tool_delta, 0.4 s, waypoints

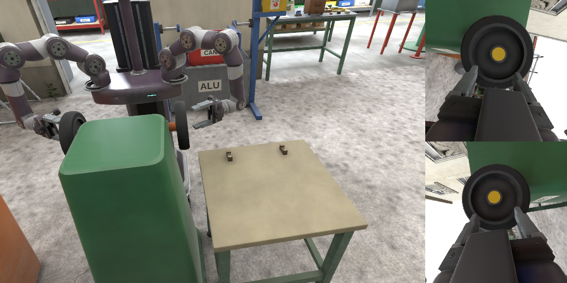R -624 561 876, 91 0 -41, 0 100 0, 80. L -89 561 951, -84 0 -55, 0 -100 -1, 80. Base. Camera 769, -2 59 81, 100 3 0

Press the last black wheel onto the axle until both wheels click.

done
